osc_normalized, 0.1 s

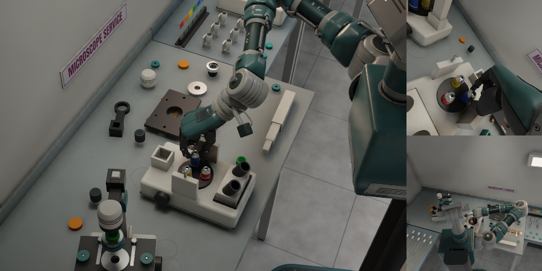R 441 -70 110, 3 1 -100, 98 21 3, 7, tips 14 32 124, 18 62 125, 6 45 70, -10 41 62, -21 41 56. Base. Camera 385 862 1186, 3 -68 -73, -99 -9 5

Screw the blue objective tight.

[0.000, 0.000, 0.000, 0.000, 0.000, 0.000, 1.00, -0.029, -0.124, 0.036, -0.025, 0.118, 0.042, 0.000, 0.000, 0.000, 0.000, 0.000, 0.000, 0.000, 0.000, 0.000, 0.000, 0.000, 0.000]
